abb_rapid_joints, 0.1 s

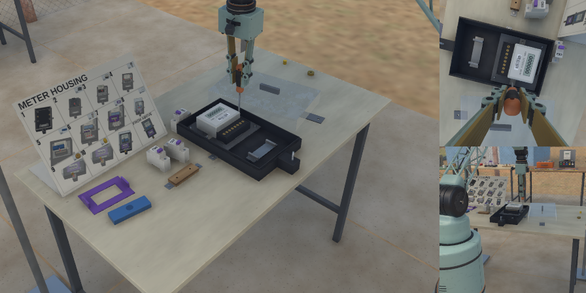R joints 5 48 80 -1 53 80, 937 -85 184, 0 -1 -100, 100 10 -1, 31. Torso joints 158. Camera 82 963 966, 52 -58 -62, -74 -67 0
MoveAbsJ [5.2,47.6,79.6,-0.6,53.0,79.5], vmax, fine, tool0;
g_MoveTo 30.7;
Set_torso [157.6];

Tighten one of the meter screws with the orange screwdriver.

MoveAbsJ [5.4,47.7,79.9,-0.1,52.4,100.1], vmax, fine, tool0;
g_MoveTo 22.2;
